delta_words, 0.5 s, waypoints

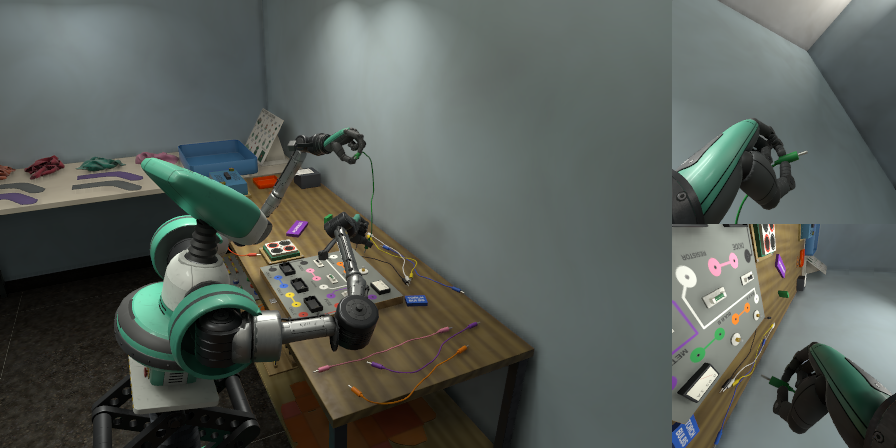R 108 671 1356, 75 60 30, -37 0 93, 0, tips 18 35 107, 19 55 109, 6 45 63, -10 42 56, -22 42 51. L 75 381 1320, 65 45 -61, -44 88 18, 1, tips 18 -35 106, 19 -56 107, 6 -45 63, -10 -43 56, -22 -42 50. Base. Camera 1667, 0 41 91, 100 0 0

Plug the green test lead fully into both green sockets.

R right 4 down 24 near 1 cw 8 tipleft 1 close 1t502519488i504482486m500500500r500500500l500500500 L left 9 down 94 away 49 tipaway 19 cw 4 tipleft 8 close 1t502483490i503515489m500500500r500500500l500499500 B500500500
